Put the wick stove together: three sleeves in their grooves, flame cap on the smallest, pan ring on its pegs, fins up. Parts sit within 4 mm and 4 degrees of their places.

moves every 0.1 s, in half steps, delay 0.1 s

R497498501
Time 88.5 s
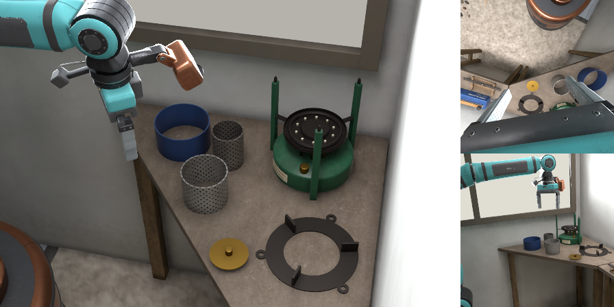C545 R444710478500600500466500594110

R497498501 E499509
E495533
E490567
E484601
E480626
E479636
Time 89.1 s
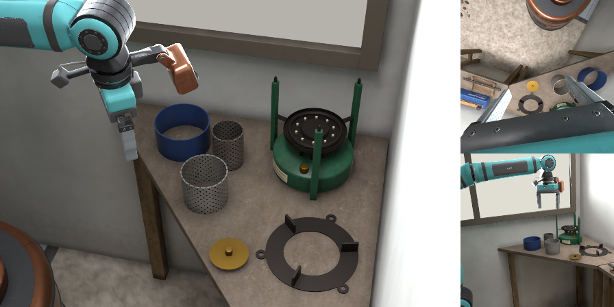C545 R444710478500600500466500594110

E480630
E483607
E489572
hold
hold
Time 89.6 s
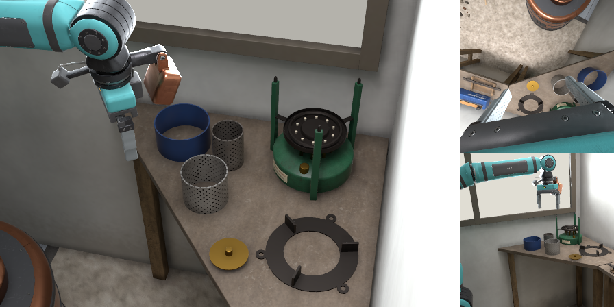C545 R444710478500600500466500594110

hold
hold
hold
hold
R501508515500496500500
R507522532501494498500
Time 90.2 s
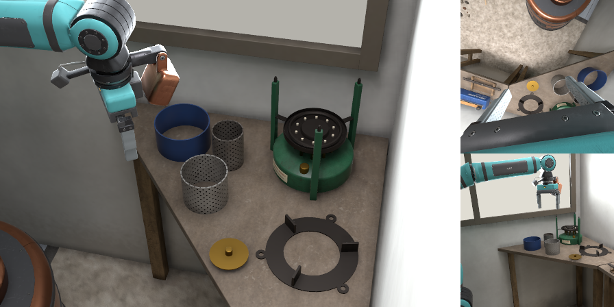C545 R444710478500600500466500594110

R515542563503492492500
R525560588505492487460
R533572609509494478460
R538580621513498468460
R541584627516504461460
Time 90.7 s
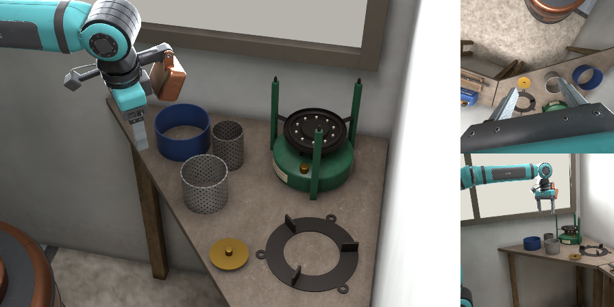C545 R447718489505600502462500593080

R543584631518508456460
R544584630520510452500
R544582629518512449500
R544584626517514449500
R542584624517514449500
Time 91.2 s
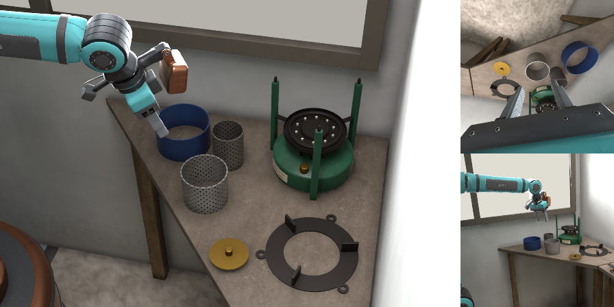C545 R457736515534593512467501594042

R543586622518514449500
R541590620516512450500
R538594616514510454500
R534600609511508460500
R529602595511504468500
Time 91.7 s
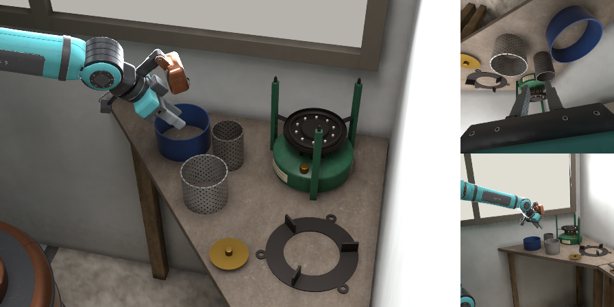C545 R465752535560579515474501597030

R522598578508502477500
R513584555
R507562532
R502540517
R501518506500498498500
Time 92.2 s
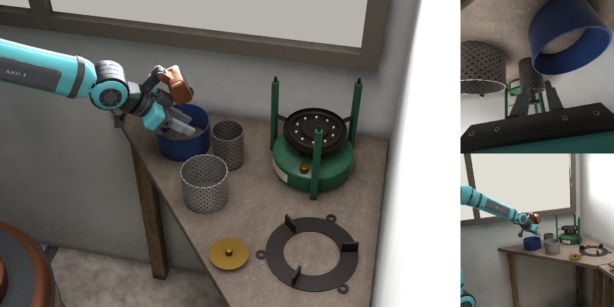C545 R469770549571568517477500597030

hold
hold
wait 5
R498496500
hold
hold
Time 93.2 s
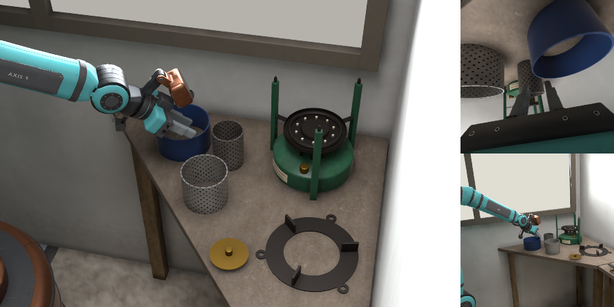C545 R469772550571568518476500597030

R498510500
R498524500
R498540500
R498550500502500500500
R498548500
R498540500
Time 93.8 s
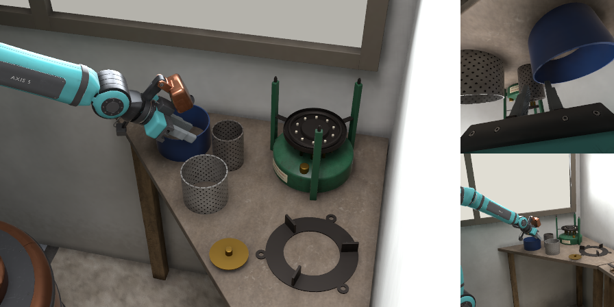C545 R469775550571568518476500597030

R498524500
R498512500
hold
R498500500500500500470
hold
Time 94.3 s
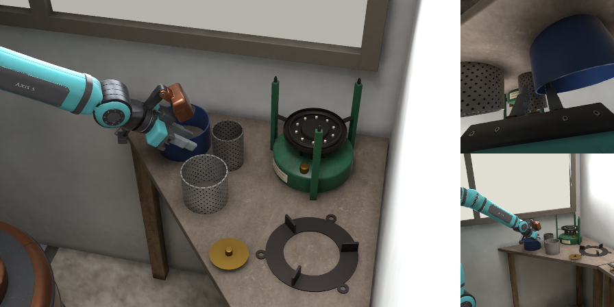C545 R469782550571568518476499597030

R498498500
hold
hold
hold
R498478500
R498456500
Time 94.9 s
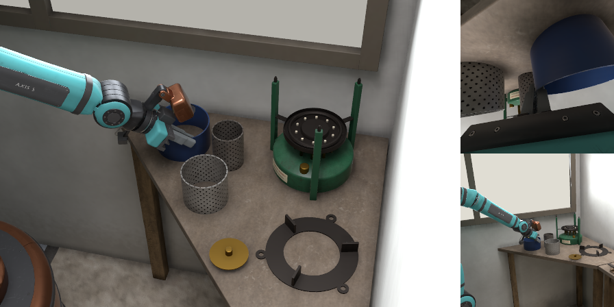C545 R469782550571568518476500597004

R500416500
R502384499
R509356498500502500500
R516344494
R528340488500504500500
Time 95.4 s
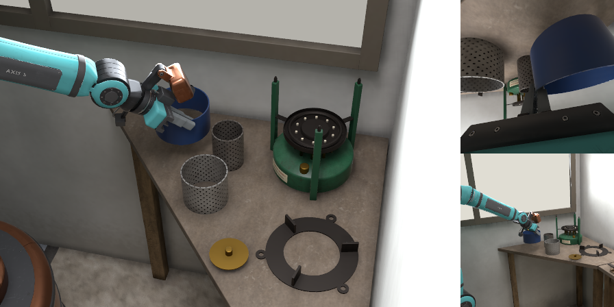C545 R470765550571568518476500597004

R540342481500506498500
R557352469500508498500
R573362460500510498500
R592378447500512498500
R607394441500514498500
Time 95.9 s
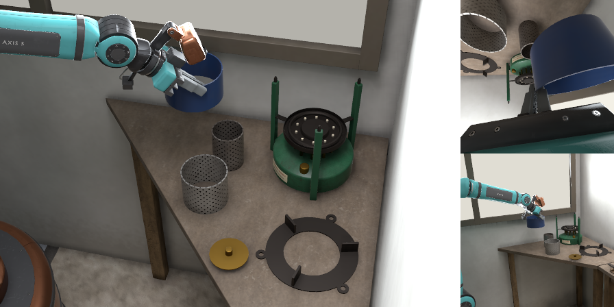C545 R480737545572568515480500598004

R617410431500514498500
R626424429500514498500
R633438428500514498500
R639450431500512498500
R643466437500512500500
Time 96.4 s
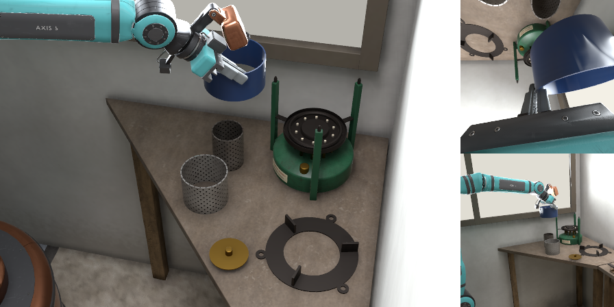C545 R503722533573568508489500599004

R647480443500510498500
R649506458
R647532473500506498500
R631566491
R608594505498500498500
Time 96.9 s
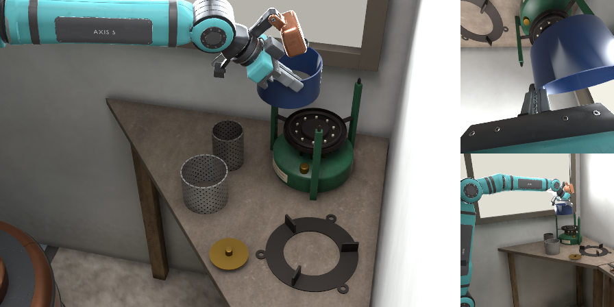C545 R528721524573568505494500600004

R575610512
R547614515
R525596511
R511574509
R504544504
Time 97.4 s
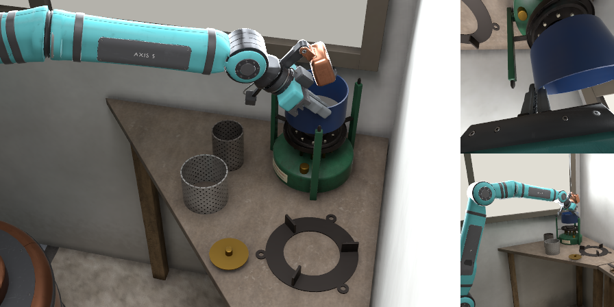C545 R544740525574568504494501600004

hold
hold
R496498502502500500500
hold
hold
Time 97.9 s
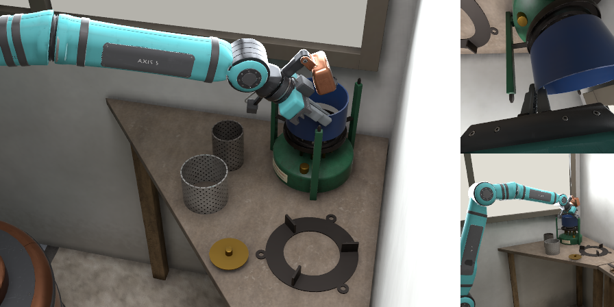C545 R544746525573568504494501600004

hold
R498510500
R498524500500500500500
R498532500
R498532502
R498528502
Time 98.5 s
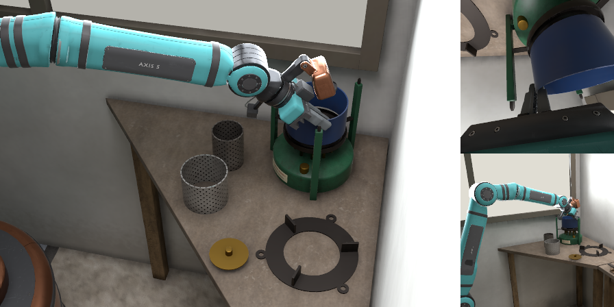C545 R544750525573568504494501600004

R498522502
R498514502
hold
hold
hold
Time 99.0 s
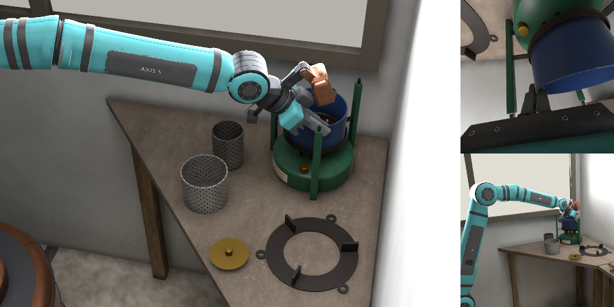C545 R544754525573568504494501600004

R498498502500500500516
hold
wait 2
R498494500
R498482500
R496464500
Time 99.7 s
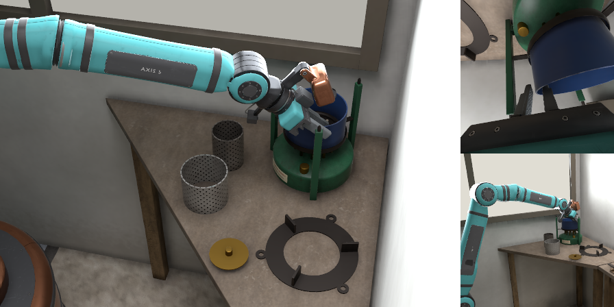C545 R544754526573568504494501600020

R486442499
R470426498
R438426492
R405434486500502498510
R377456478
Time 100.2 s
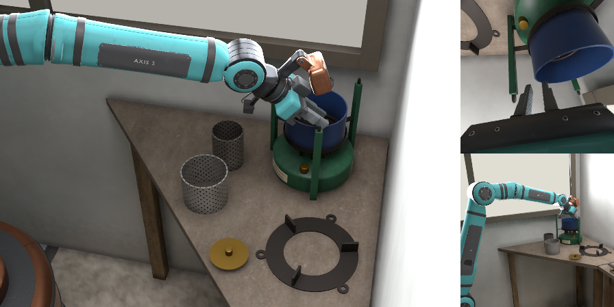C545 R542746525573568504494501600020

R363476474
R358498468500504498500
R358516464500504498500
R360528459500506498500
R362540456500506498500
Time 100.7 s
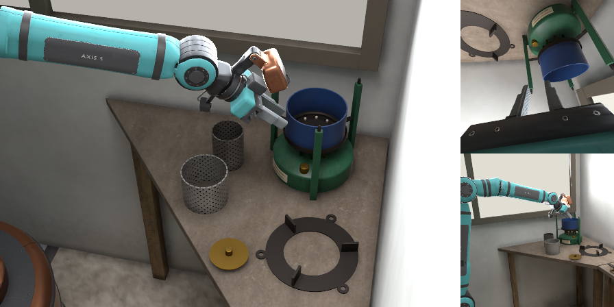C545 R517740520574567503496500600030

R368552455500506498500
R371562454500506498500
R379572455500508498500
R387580456
R404586463500508500500
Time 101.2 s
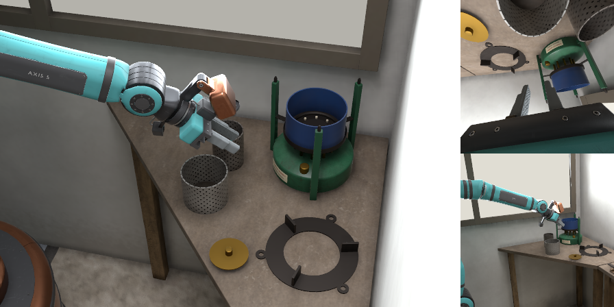C545 R493750511576565500499500600030

R422584472
R448572481
R468556489500502500500
R484534494
R492518498
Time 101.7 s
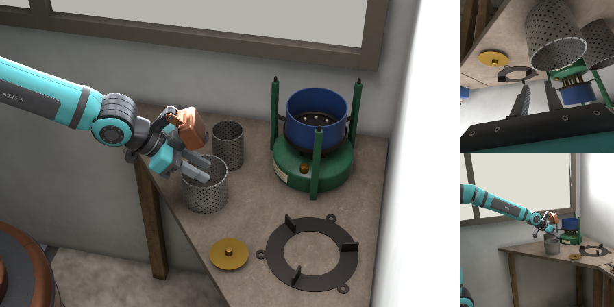C545 R479764506576565498503500600030

hold
hold
hold
hold
R500506500
R500518500
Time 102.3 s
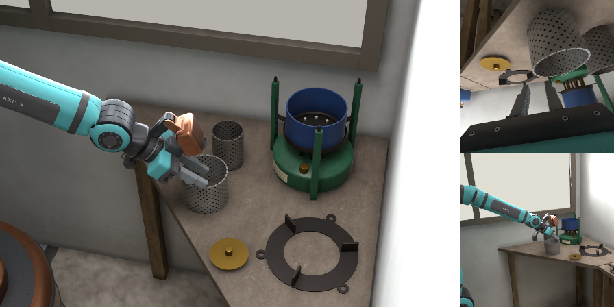C545 R478768506576565498503500600030

R500532500
R500540500
R498540500
R498532500
R498520500
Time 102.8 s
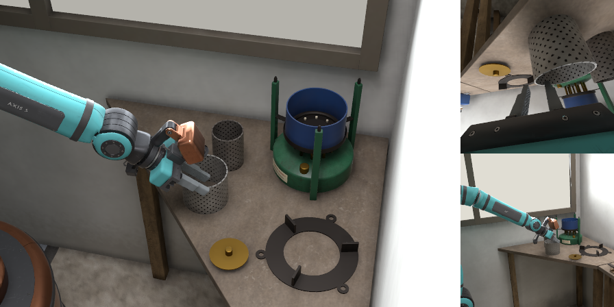C545 R479774506576565498503500600030

hold
hold
R498500500500500500470
hold
R498498500
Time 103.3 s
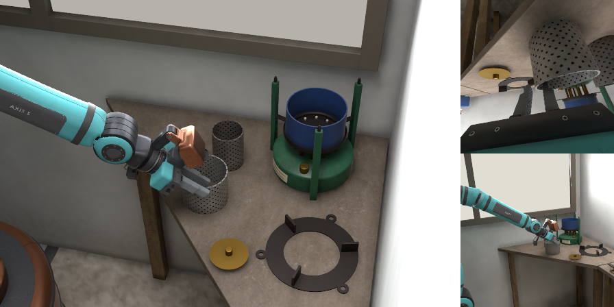C545 R479776506576565498503500600011

hold
hold
hold
R498478500
R502456502
R512418504
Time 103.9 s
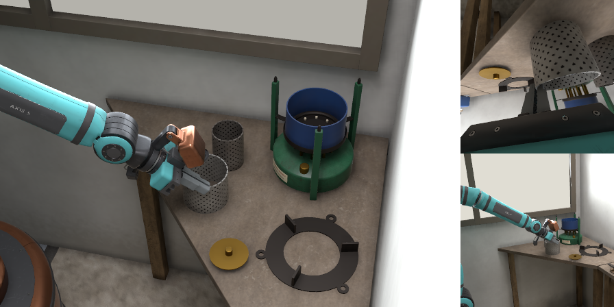C545 R479776506576565497503500600003

R526388507
R546368511500498500500
R565360516
R581362520500496500500
R593368526500496498500
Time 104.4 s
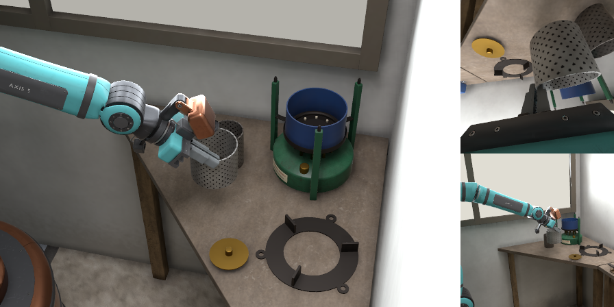C545 R486755507575566498502500600003

R599372530500494498500
R605378536500494498500
R608384541500494498500
R614390544498494498500
R620400549498492498500
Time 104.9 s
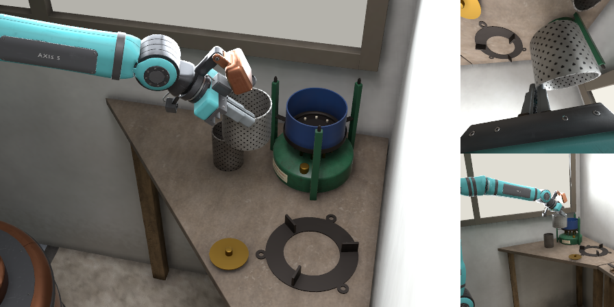C545 R505732514575566500499501600003

R625412554
R633436559500492498500
R636460561500492498500
R628496555
R612524550500494498500
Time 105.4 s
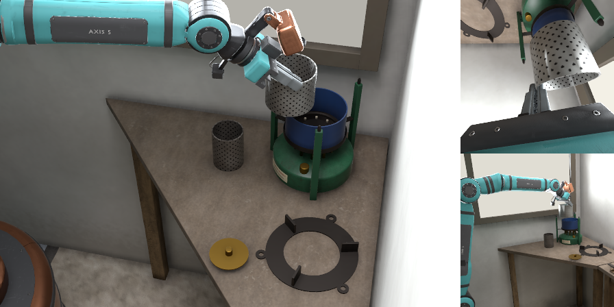C545 R530719524575566503494502600003

R580540535
R549542521
R521528510
R506514504
hold
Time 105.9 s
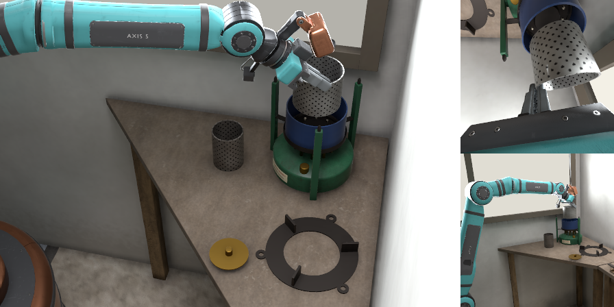C545 R543726529576565505492502600003

hold
hold
hold
R498496502
hold
hold
R498496504
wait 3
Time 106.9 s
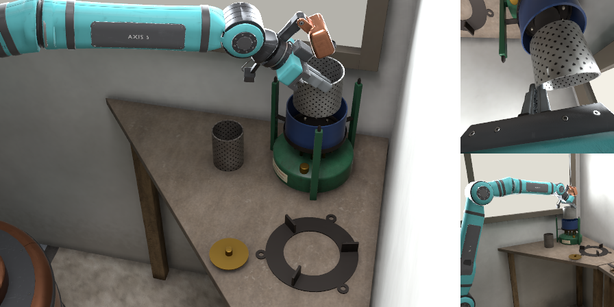C545 R543726529576565505492502600003

hold
R498510500
R498528500
R498556500
R498576500
R498586500
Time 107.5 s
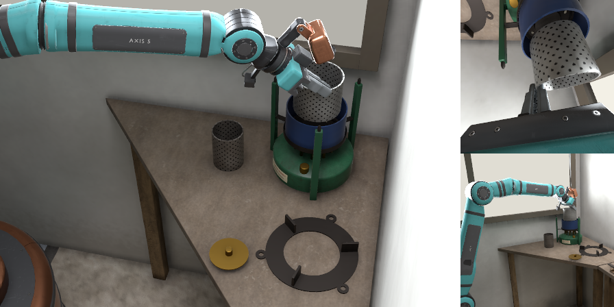C545 R544730529576565505492502600003

R498582500
R498566500
R496548502
R496532502
R496522502
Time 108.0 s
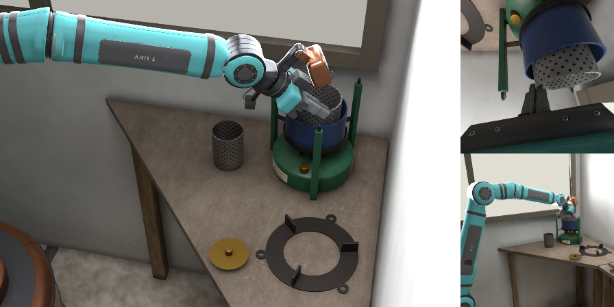C545 R544745529576565505492502600003

R498514502
hold
hold
hold
R498498500500500500517
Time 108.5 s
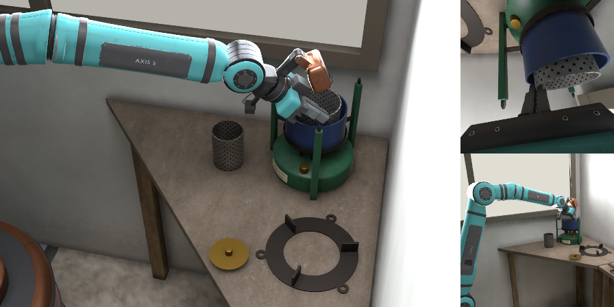C545 R544748529576565505492502600003

hold
hold
hold
R496494502
R496478502
R492460503
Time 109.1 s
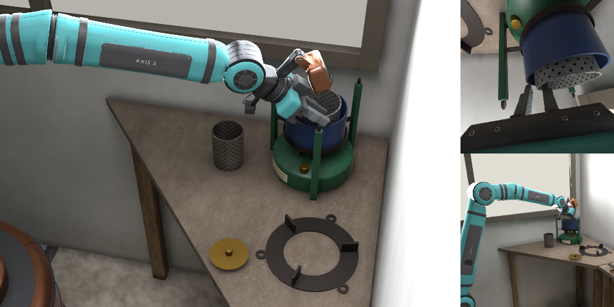C545 R544748529576565505492502600020

R469438510500498498500
R440428517500498498540
R403438528500496498540
R376458538500494498540
R362490544500492498540
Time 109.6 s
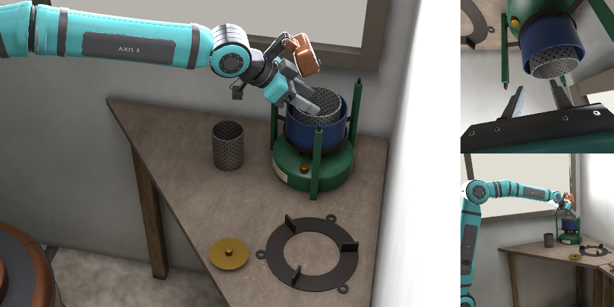C545 R535738532576564506491502600061

R357516549502490496533
R360540552502490496500
R363560552502490496500
R372578552502490498500
R384592550502490498500
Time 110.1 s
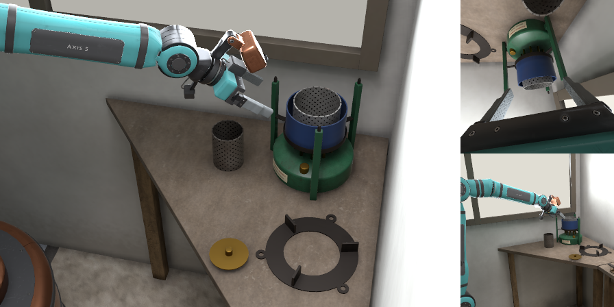C545 R509743541578562511485501599101

R402598545502490500500
R421598535502492500500
R447584525
R467564514
R484540507
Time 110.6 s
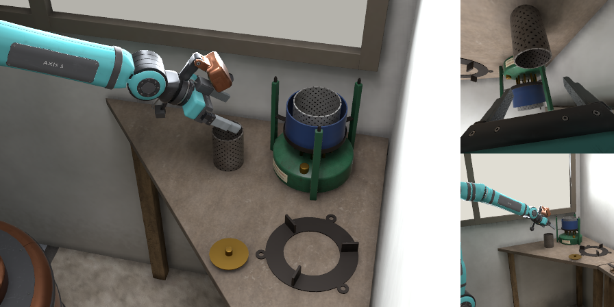C545 R493760548577561516480500598101

hold
hold
hold
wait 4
R498498498
hold
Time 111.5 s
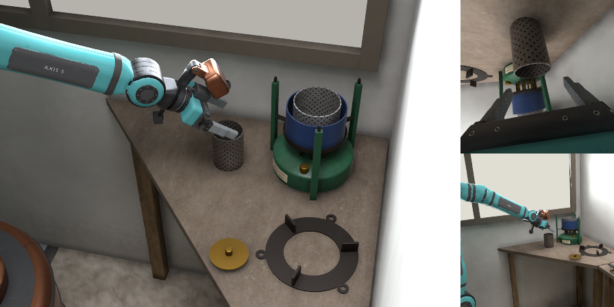C545 R492764549577562516480500598101

hold
hold
R498514500
R498532498500498498500
R498546498
R498546498
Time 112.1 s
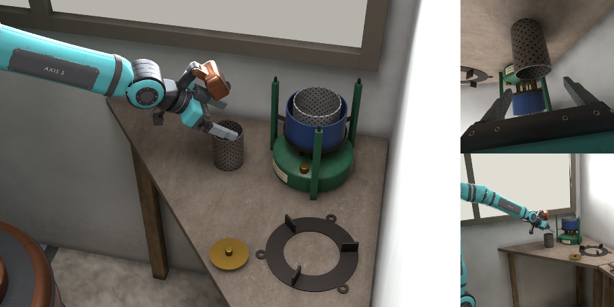C545 R492766549577562516480500598101

R498532500
R498518500
hold
R498502500500500500460
hold
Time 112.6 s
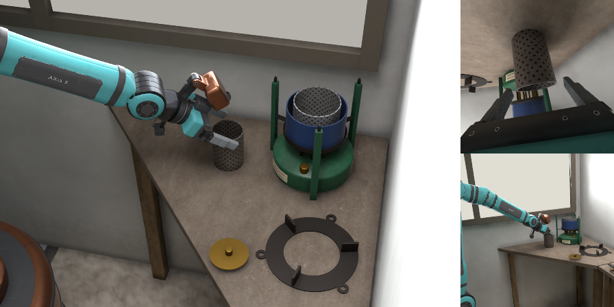C545 R492772548577561517479500598101

hold
hold
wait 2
R498480500
R500460498
R505426495500502500500
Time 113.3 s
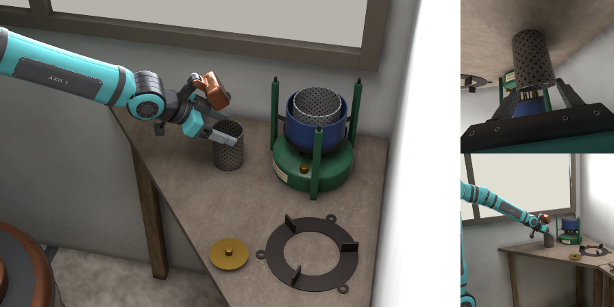C545 R492772548577561517479500598074

R512398492
R523376489500504500500
R532364482
R543360478500504498500
R553360478500506498500
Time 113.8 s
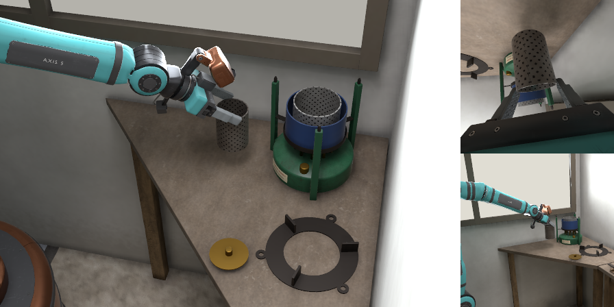C545 R496752547577562515481500598074

R561362479
R569366480500506498500
R577370479
R584376482500504498500
R596388486500504498500
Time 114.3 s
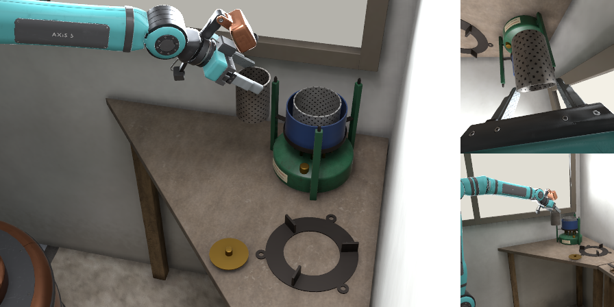C545 R508728543578561513484500599074

R607400491500504498500
R620426497
R629452502500504498500
R621488504
R604518505
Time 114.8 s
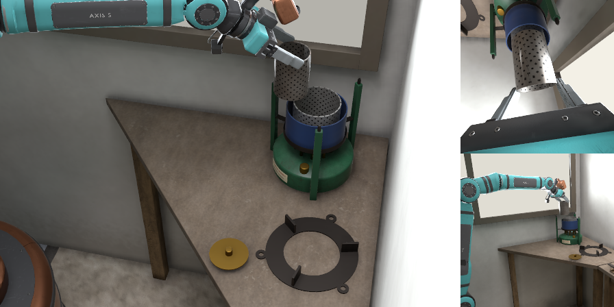C545 R530713542578561511486500599074

R572534504
R542536502
R518524500
hold
hold
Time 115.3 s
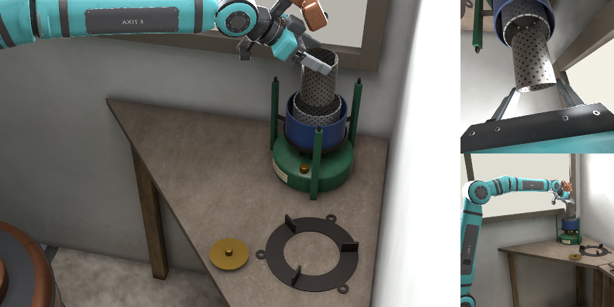C545 R542718542579561511487500599074

hold
hold
hold
R498514502498500502500
R500536502
R500566502
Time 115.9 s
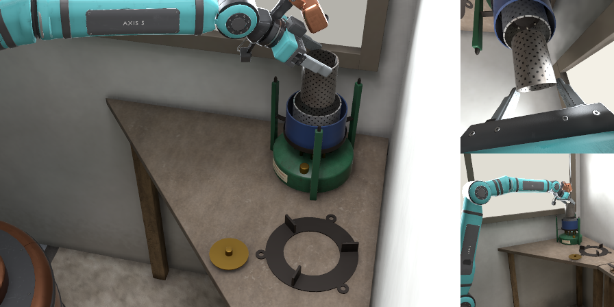C545 R542719542579561511487500599074

R500588502
R498596500
R496596499
R496580499
R496562499
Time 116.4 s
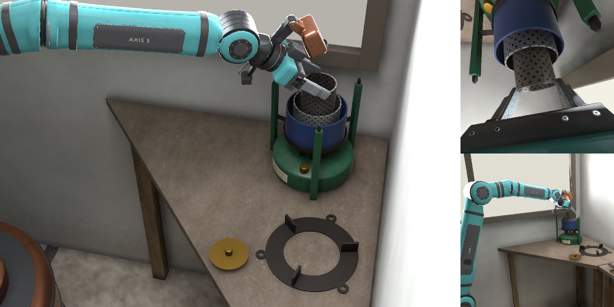C545 R543734542578561510487500599074

R498542502
R498530502
R498518502
hold
hold
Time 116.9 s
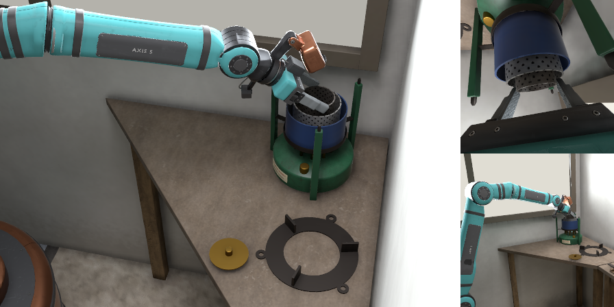C545 R543744542578561510487500599074

hold
R498500500500500502515
hold
hold
hold
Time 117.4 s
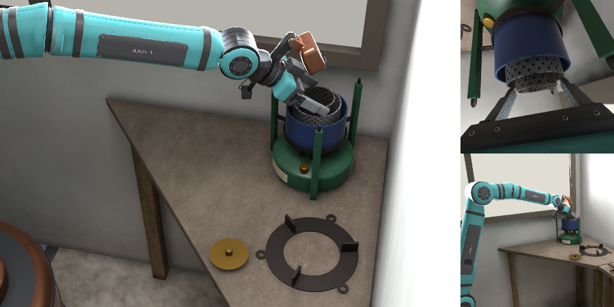C545 R543744542578562510487500599089

R498494500
R496480499
R493462495
R479440477498502500500
R460430452498506500500
R438442423500510500500
